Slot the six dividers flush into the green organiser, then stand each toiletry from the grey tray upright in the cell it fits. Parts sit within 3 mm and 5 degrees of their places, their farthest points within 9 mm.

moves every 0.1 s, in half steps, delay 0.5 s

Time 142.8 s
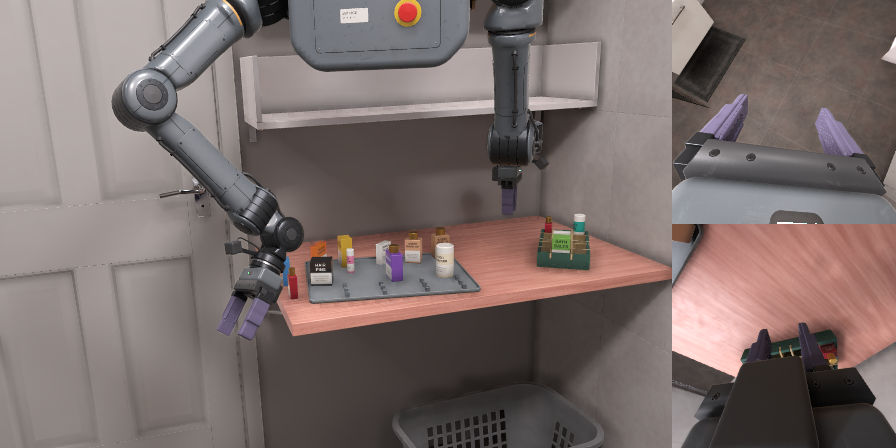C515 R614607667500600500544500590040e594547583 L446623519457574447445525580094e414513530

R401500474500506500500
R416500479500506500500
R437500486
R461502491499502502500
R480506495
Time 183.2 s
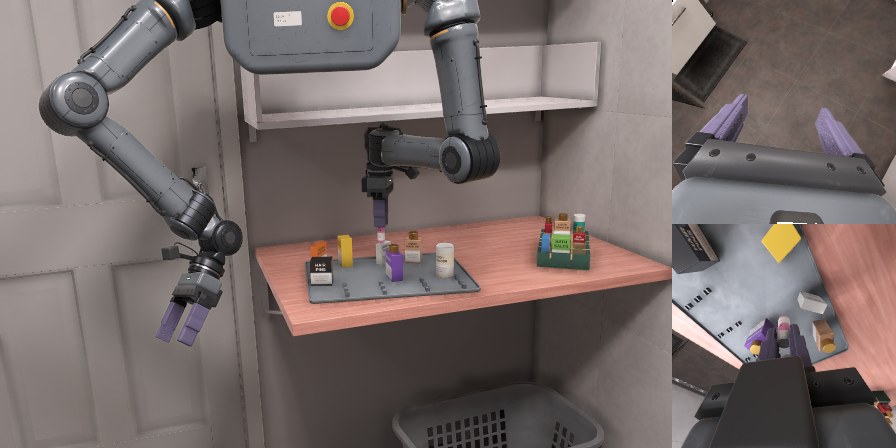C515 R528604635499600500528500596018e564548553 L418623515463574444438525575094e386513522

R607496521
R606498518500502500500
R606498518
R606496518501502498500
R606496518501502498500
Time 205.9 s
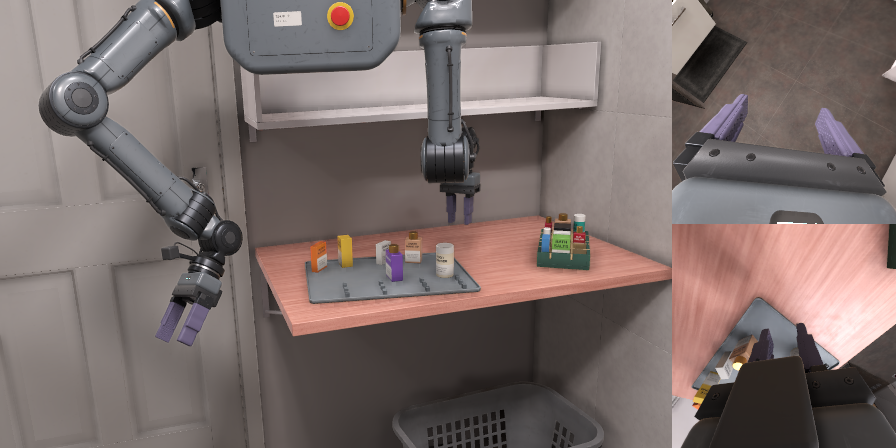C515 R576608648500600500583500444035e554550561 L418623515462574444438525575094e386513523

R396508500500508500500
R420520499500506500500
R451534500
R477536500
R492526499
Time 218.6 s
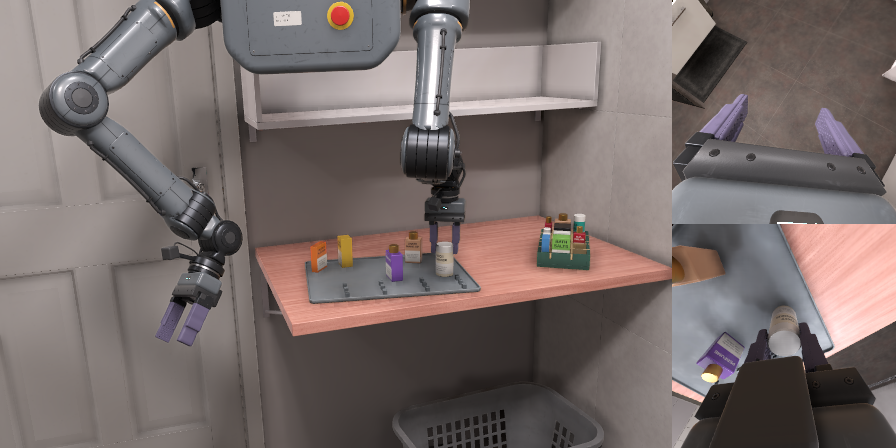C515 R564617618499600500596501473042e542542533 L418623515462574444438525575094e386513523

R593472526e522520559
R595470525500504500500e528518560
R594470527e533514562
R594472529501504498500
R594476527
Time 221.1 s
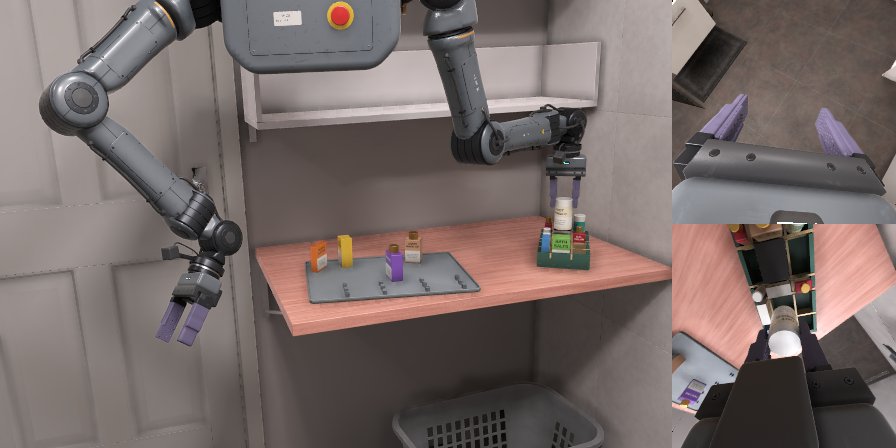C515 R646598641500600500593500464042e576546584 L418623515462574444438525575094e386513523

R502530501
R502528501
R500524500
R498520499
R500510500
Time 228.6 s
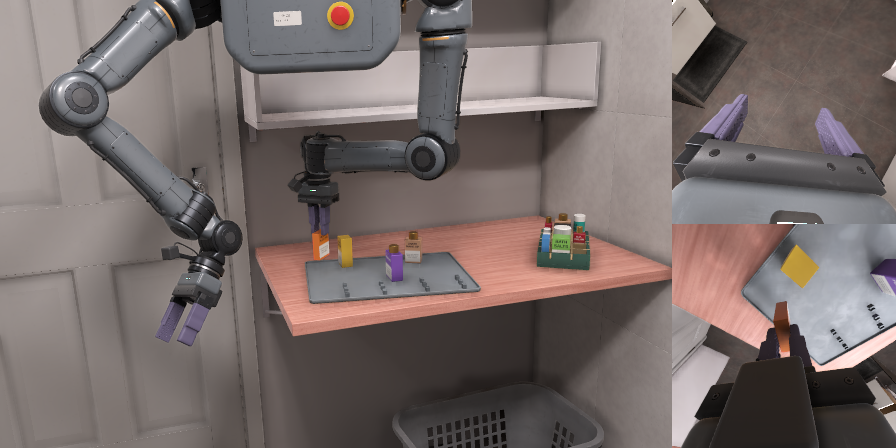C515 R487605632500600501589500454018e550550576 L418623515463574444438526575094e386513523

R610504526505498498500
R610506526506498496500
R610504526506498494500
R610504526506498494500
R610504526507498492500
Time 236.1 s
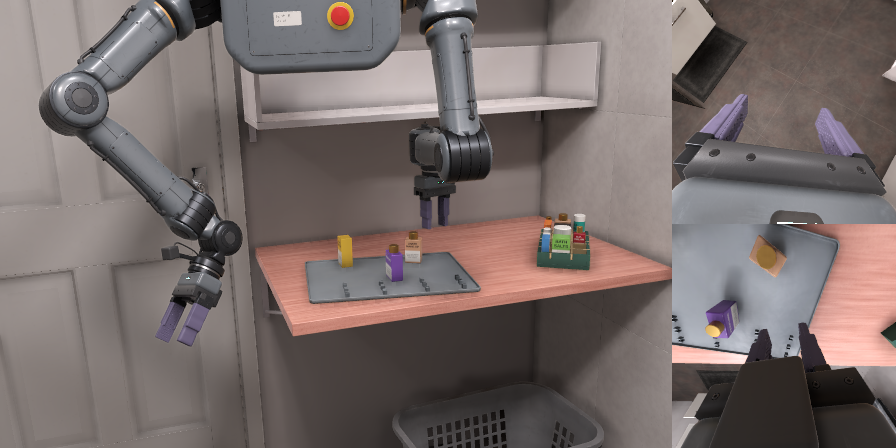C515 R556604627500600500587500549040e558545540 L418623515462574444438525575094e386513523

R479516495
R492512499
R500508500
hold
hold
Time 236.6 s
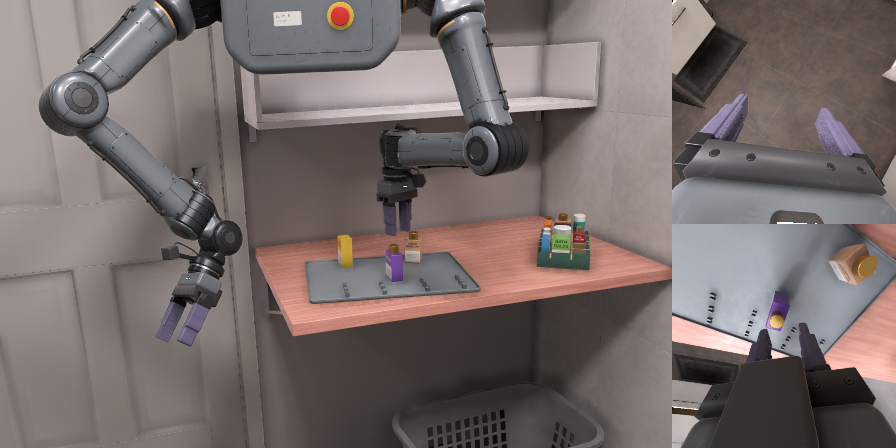C515 R534604617501600500575499566040e573542538 L418623515462574444438525575094e386513523

hold
hold
R500510500500502500500
R500522500500504500500
R500528500500504500500
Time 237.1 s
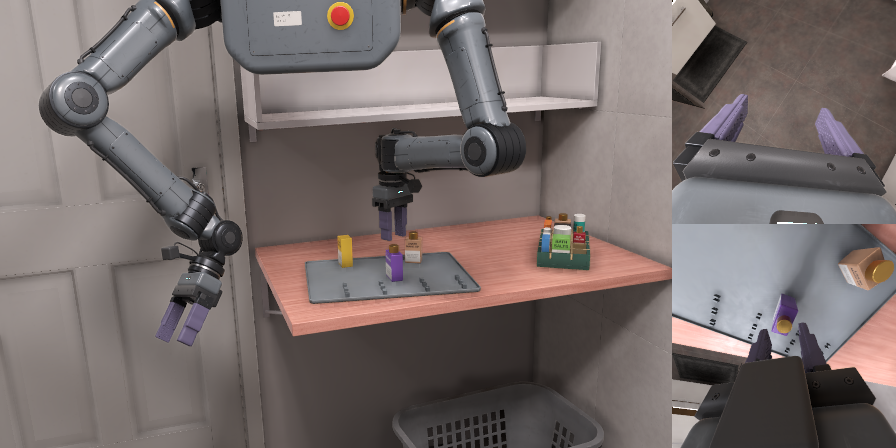C515 R532607616500600500574500567040e572543538 L418623515462574444438525575094e386513523

R500530500
R500528500502502501500
R500520500
R501510498500500500500
R502504501
hold
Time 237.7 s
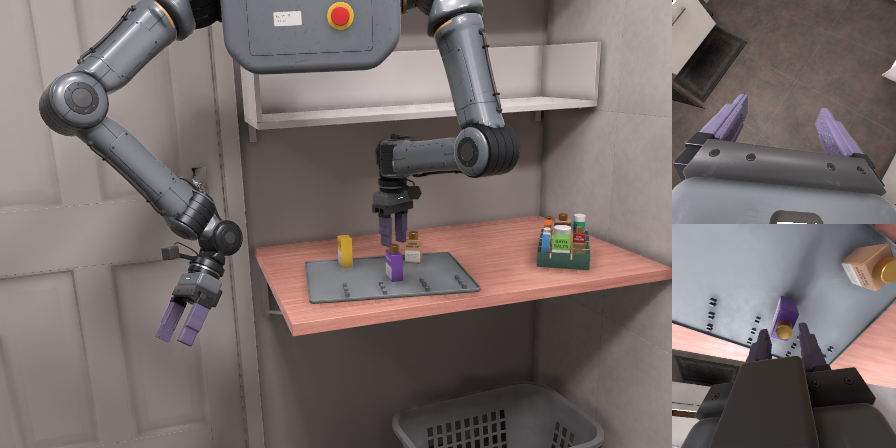C515 R532612616500600500576500565040e569543537 L418623515462574444438525575094e386513523

R500500500500500500481
hold
hold
hold
hold
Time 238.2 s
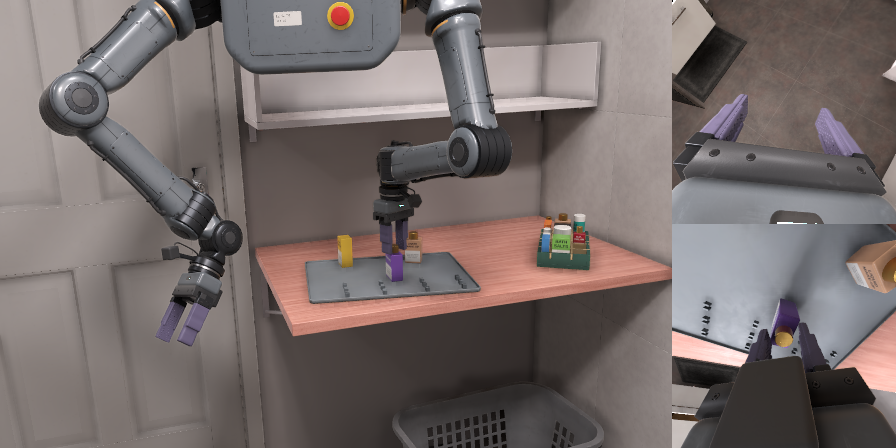C515 R532615616500600500576500565040e565543535 L418623515462574444438525575094e386513523

hold
R500496500
R500482500
R504464501
R525450509500502500500
R549446517500504500500
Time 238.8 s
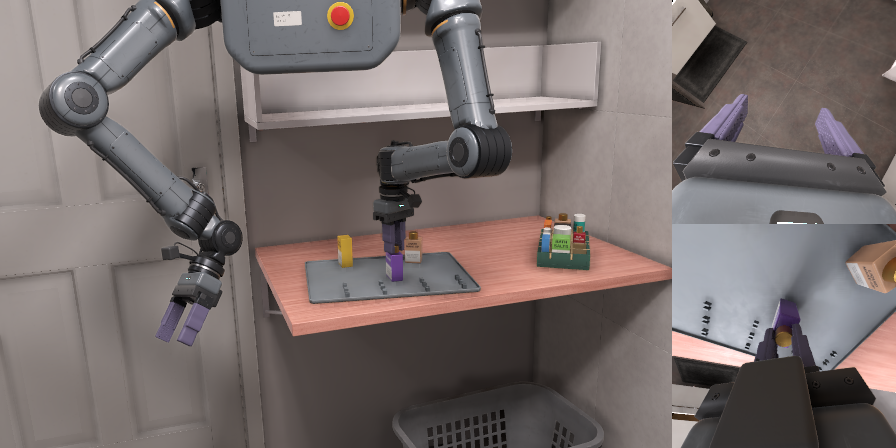C515 R532615616500600500576500565023e565543535 L418623515462574444438525575094e386513523

R574456524500508500500
R590468527500512500500
R598474528500512500500e461508503
R600476529500512500500e468512519
R599476531500512500500e472514531
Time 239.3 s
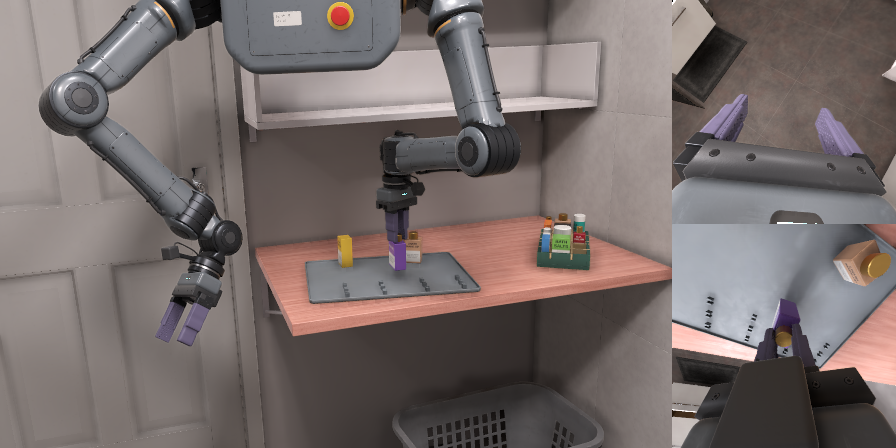C515 R536607617500600500577500564023e569543536 L418623515462574444438525575094e386513523

R599474532501512498500e482516540
R599474532499512497500
R601476531499514497500
R601476531500514500500
R598474530500512500500
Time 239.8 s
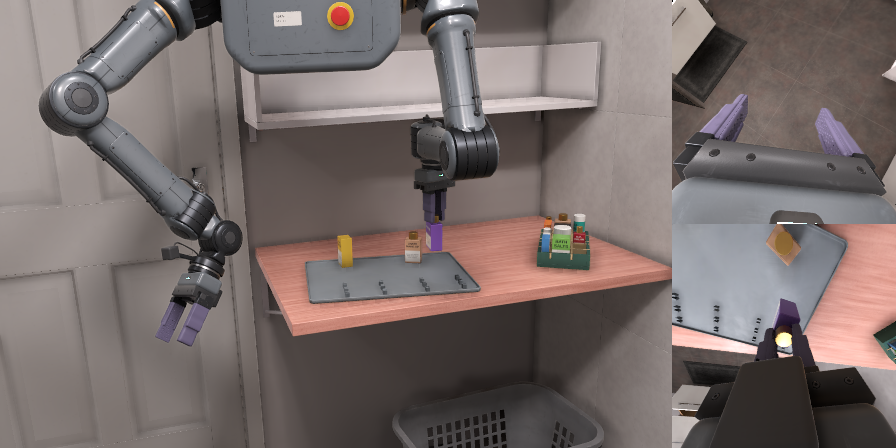C515 R561598625499600500583501556023e560544535 L418623515462574444438525575094e386513523

R598474530501512498500
R601476531501512498500
R599480531500512500500
R599482531500512500500
R601490531501512498500
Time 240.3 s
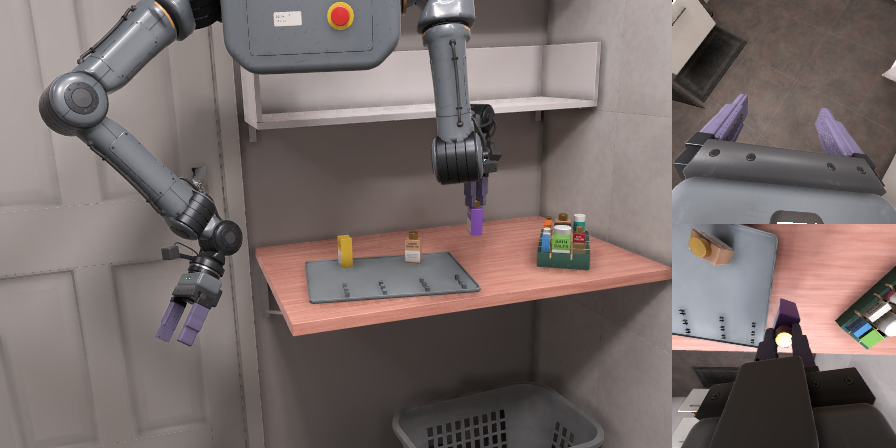C515 R588592633499600500589501545023e558548549 L418623515462574444438525575094e386513523

R601496531501512498500
R599498531501512498500
R601498531501512498500
R603498532501514498500
R601498531500512500500
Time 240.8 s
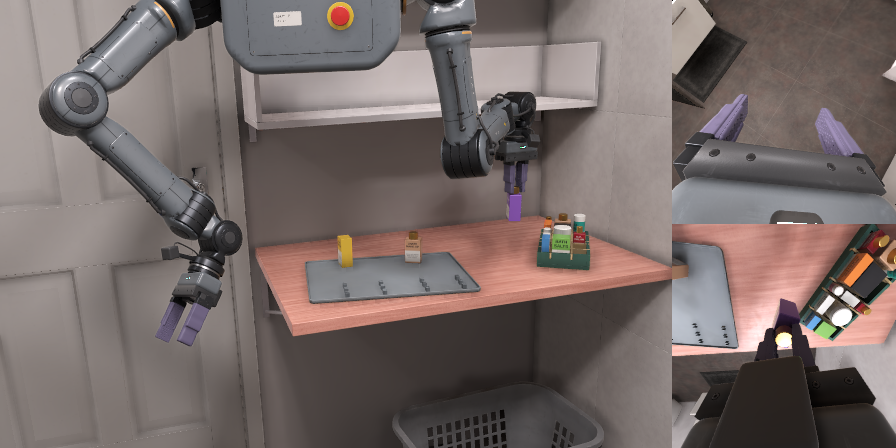C515 R616586642499600500594501534023e566549568 L418623515463574444438525575094e386513523

R598498530500512500500
R592500528501510498500
R569508522499506497500
R544516513499504497500
R521518507
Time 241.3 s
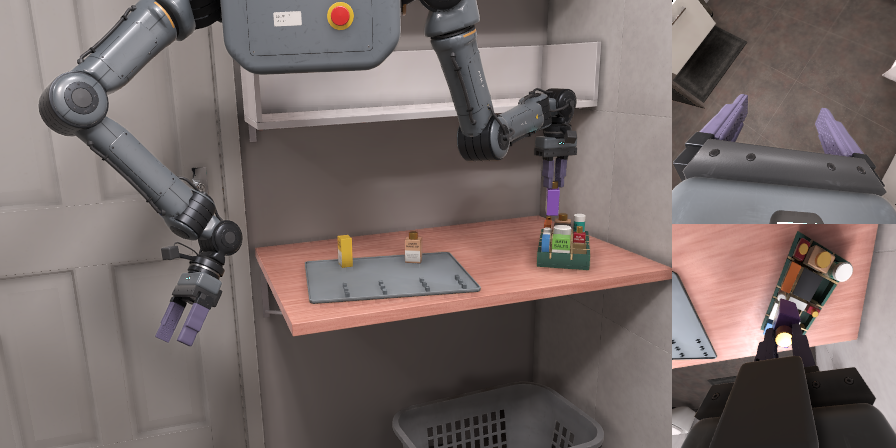C515 R644586650499600500597500523023e579544587 L418623515463574444438525575094e386513522

R506514502
hold
hold
hold
R502516501
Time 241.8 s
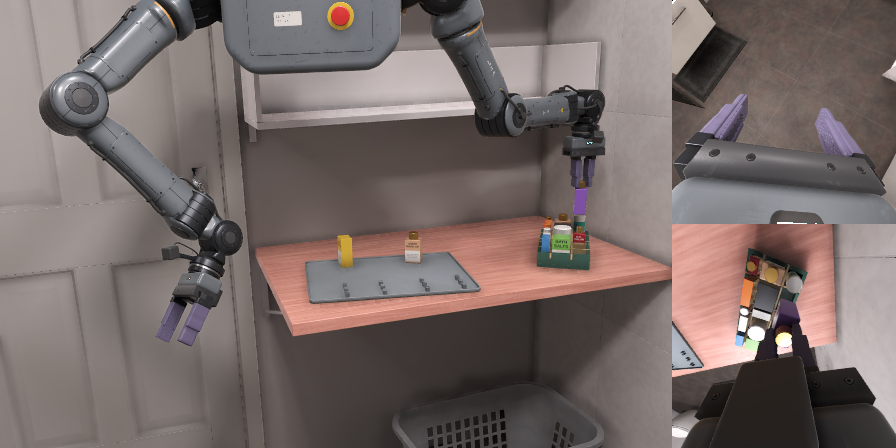C515 R663589656499600500599501516023e592533601 L418623515463574444438525575094e386513523

R502534501
R500554500
R500566500
R497560501e500490519
R499546502
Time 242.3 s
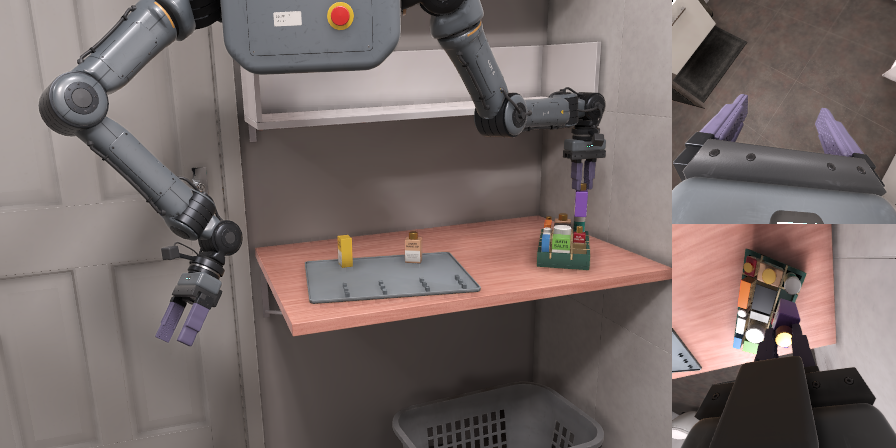C515 R663590656500600500599500516023e592533601 L418623515462574444438525575094e386513523

R501536503
R501534498
R501528498
R502522501
R502512501
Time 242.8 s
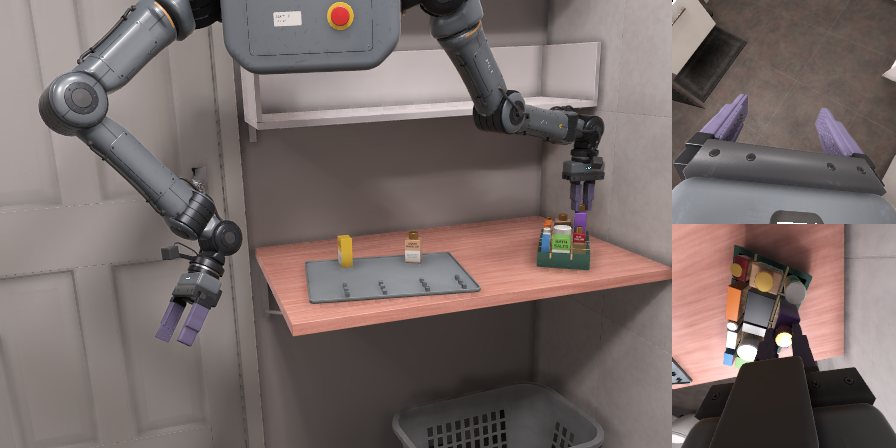C515 R663605656500600500599500516023e592531605 L418623515462574444438525575094e386513523

hold
hold
hold
hold
R498502499500500500510
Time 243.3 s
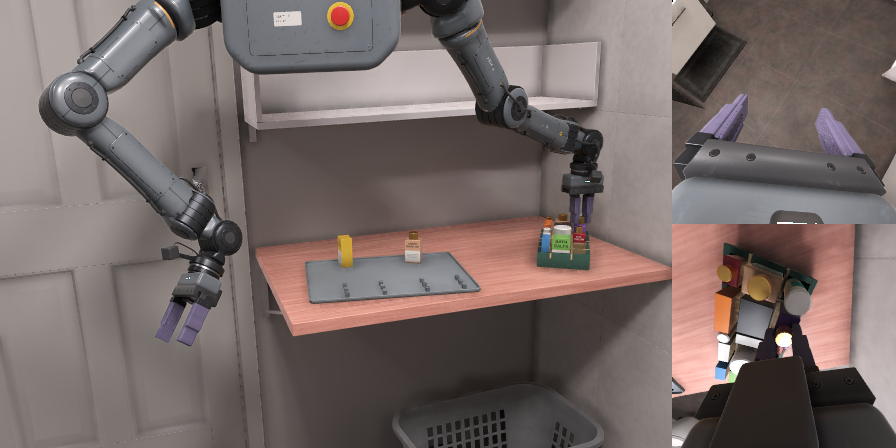C515 R663613656500600500599500516023e594529607 L418623515462574444438525575094e386513523

hold
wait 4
R500488500
R500472500
R487462500500498500519
R465456498500496500500
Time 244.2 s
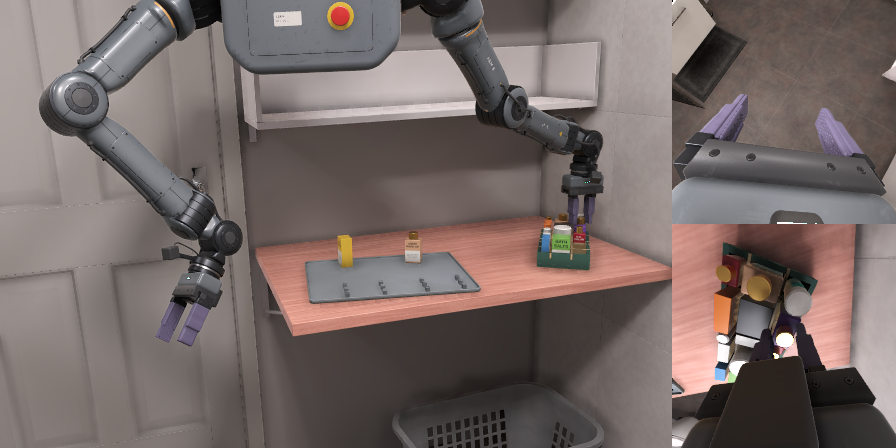C515 R663614656500600500599500516033e594529607 L418623515462574444438525575094e386513523

R434468496500486500500
R409488494500476500500
R397502492499470502500
R393504492499466502500
R394504493500466500500
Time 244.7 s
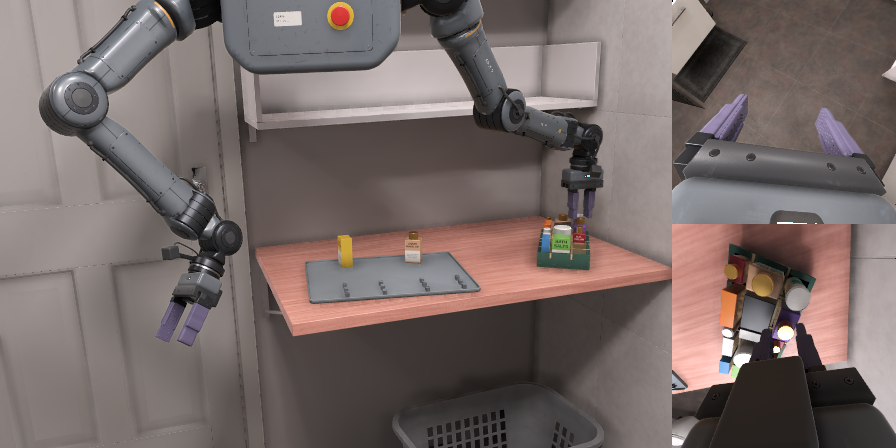C515 R662608656500600500599500517033e592531605 L419623515462574444438525575094e386513523

R394504493500466500500
R396504493499468502500
R396504493499468502500
R396504493500468500500
R396504493500468500500
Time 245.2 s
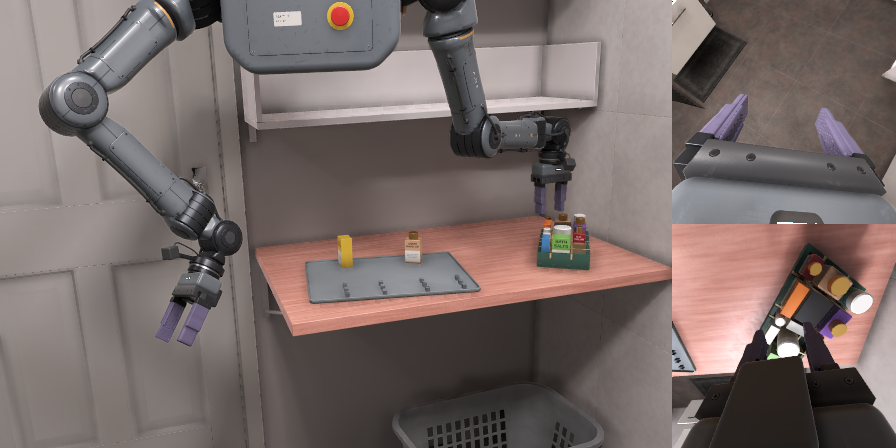C515 R638604655500600500592500538052e575544592 L418623515462574444438525575094e386513523

R396502493499466502500
R396502493499466502500
R396504493502468501500
R396504493502468501500
R396502493499468502500
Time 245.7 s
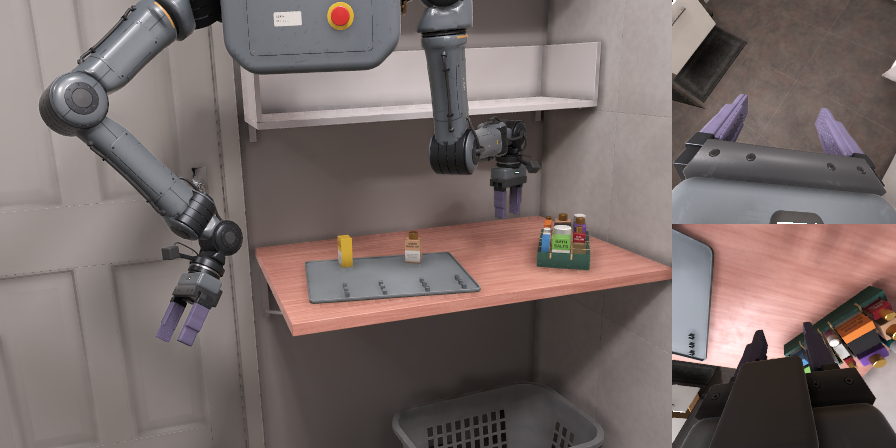C515 R609605653501600500576500565052e561550577 L418623515462574444438525575094e386513523

R398502494499468502500
R396504493500468500500e507498479
R396504493500466500500e513498488
R396502493500468500500
R396502495499468502500
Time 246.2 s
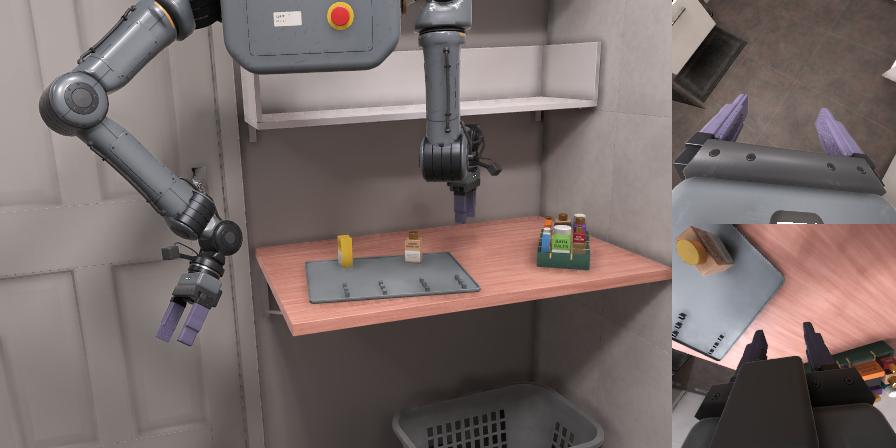C515 R580606651501600500552499586052e554550564 L418623515462574444438525575094e386513523

R396502495499468502500
R396502495499468502500
R398502494500466500500
R396502493502466501500
R398504494501470503500
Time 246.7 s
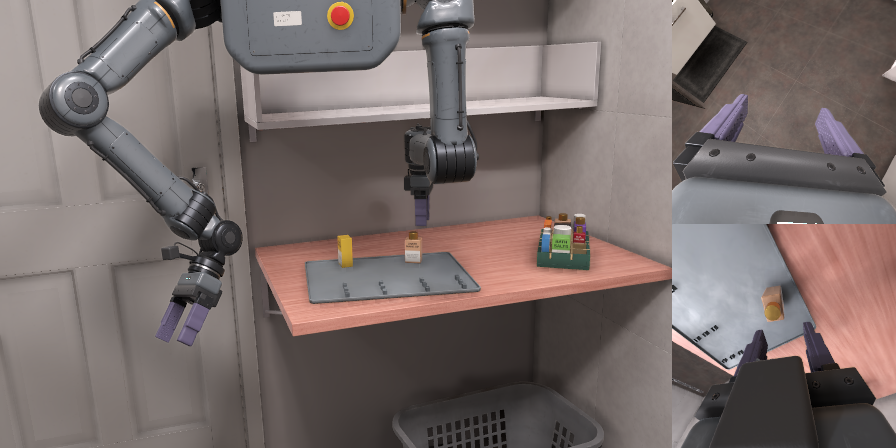C515 R551607649501600500523500597052e556550559 L418623515462574444438525575094e386513523

R400502495499472502500
R415502496500478500500
R438502495500488500500
R463504498
R481506500499498502500
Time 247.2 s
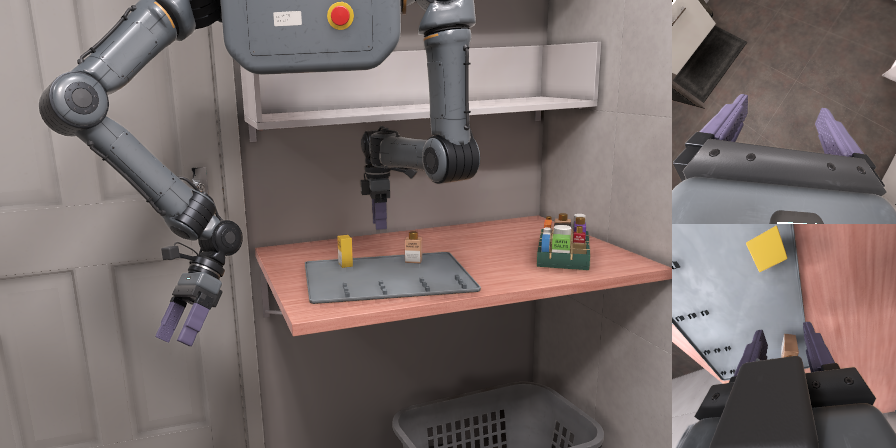C515 R523608647501600500491500600052e557550563 L418623515462574444438525575094e386513523

R494506500
hold
R500502500
hold
hold
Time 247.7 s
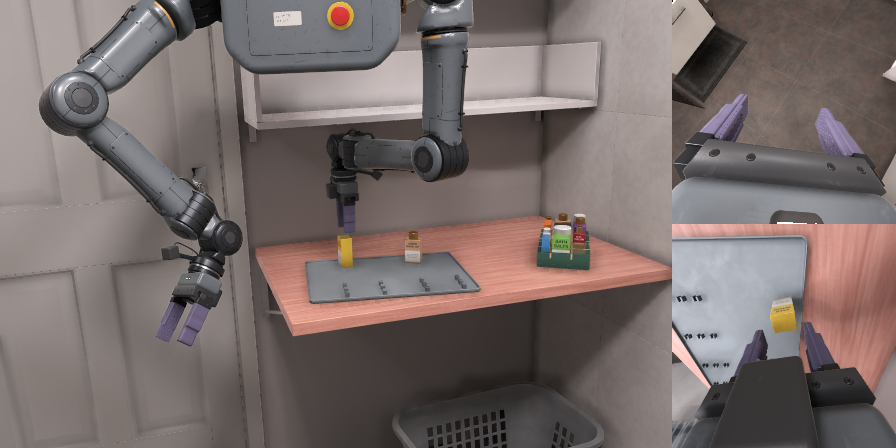C515 R503608646501600500475500597052e552550571 L418623515462574444438525575094e386513523

R502512501
R502524501500498500500
R500530500
R500530500
R500528500
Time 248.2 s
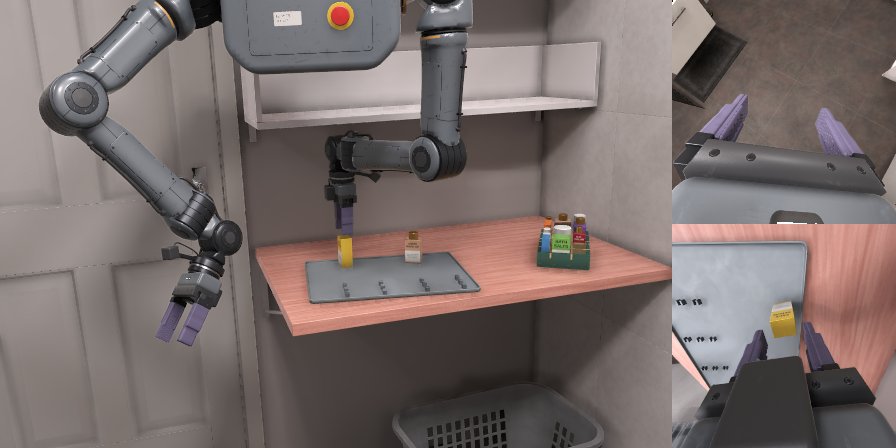C515 R502609646500600500474500597052e552550570 L418623515462574444438525575094e386513523

R500522500
R500512500
R500504500
hold
R500500500500500500497
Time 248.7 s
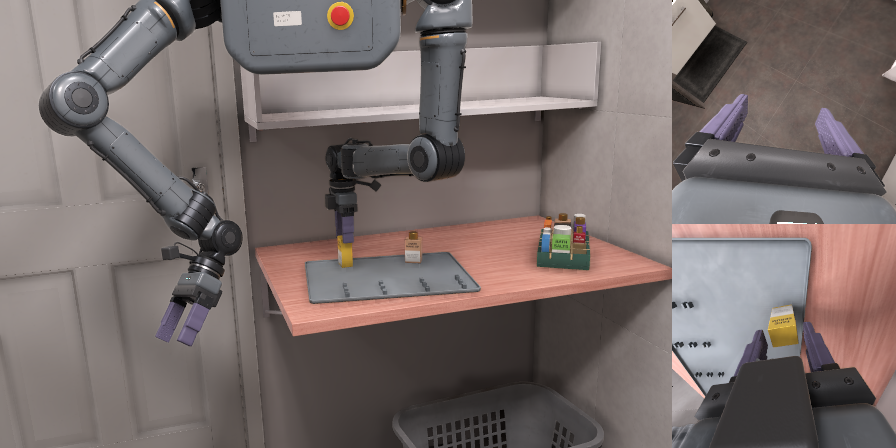C515 R502616646500600500473500596052e551550570 L418623515462574444438525575094e386513523

R500500500500500500496
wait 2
R500500500500500500497
hold
R500500500500500500497
hold
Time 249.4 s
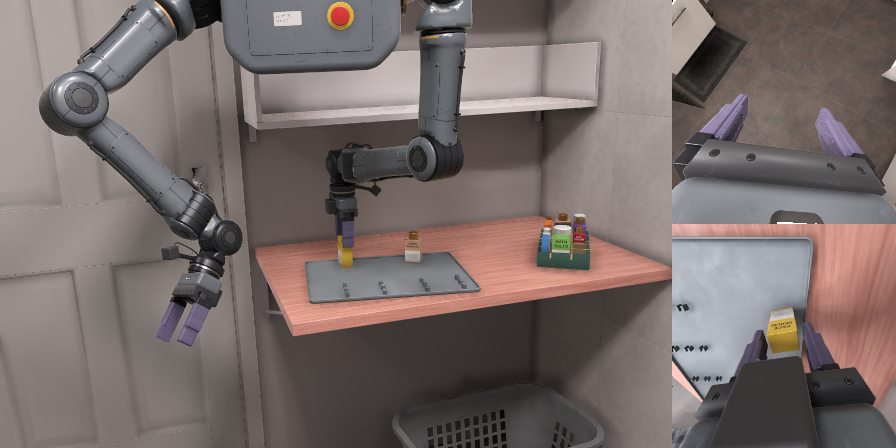C515 R502619646500600500473500596052e550550570 L418623515462574444438525575094e386513523

R500500500500500500497
hold
R500500500500500500497
hold
R500496500500500500497
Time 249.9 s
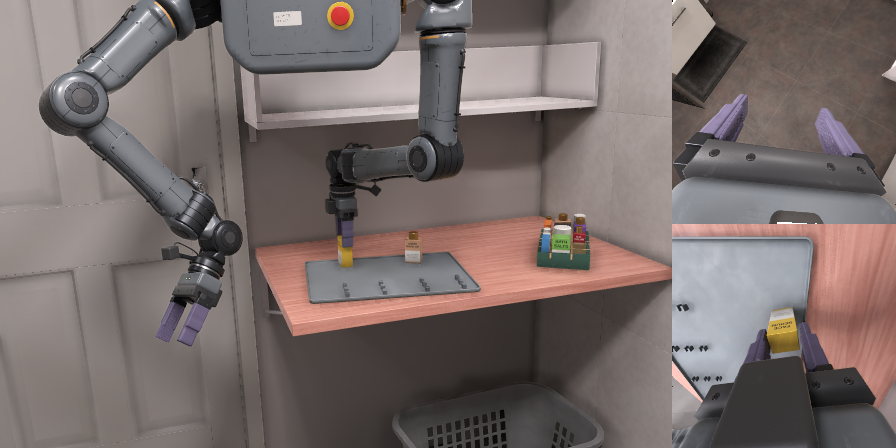C515 R502619646500600500473500596043e550550570 L418623515462574444438525575094e386513523

R500482500
R503466497
R518456479500502500500
R538458458500506500500
R567474454500510500500
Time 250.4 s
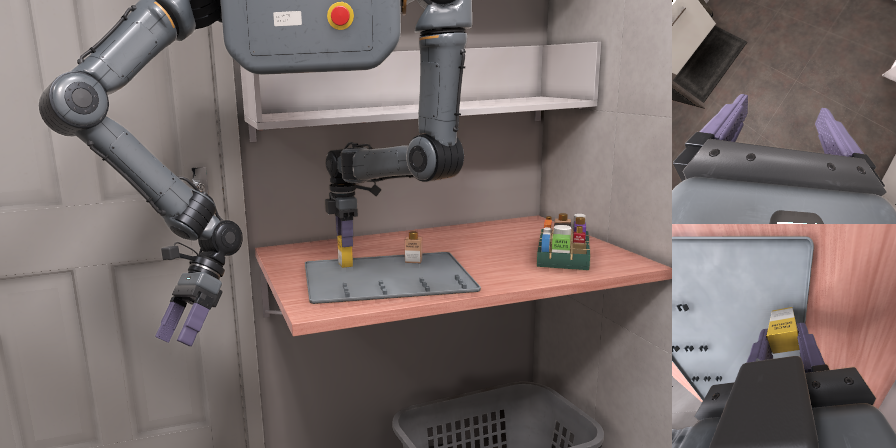C515 R502619646500600500473500596036e550550570 L418623515462574444438525575094e386513523

R591486464500512500500
R603490479498512499500
R606490488498512499500
R607488491500514500500e503492455
R607488491501514498500e497492461
